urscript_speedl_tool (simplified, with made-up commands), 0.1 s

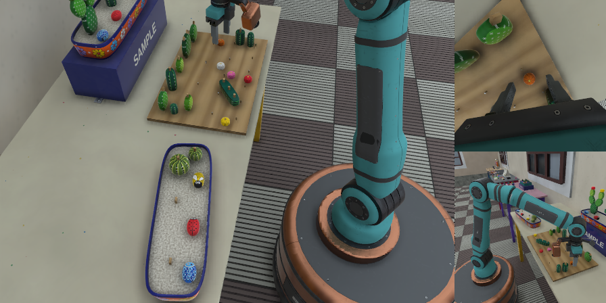R -24 773 1139, 0 100 0, 52 0 85, 63. Camera 1583, 0 78 62, 100 0 0

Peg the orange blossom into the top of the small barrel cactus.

speedl(in_tool([0.000, -0.007, 0.037, 0.00, 0.00, 0.00]), a=5)
rq_move(108)
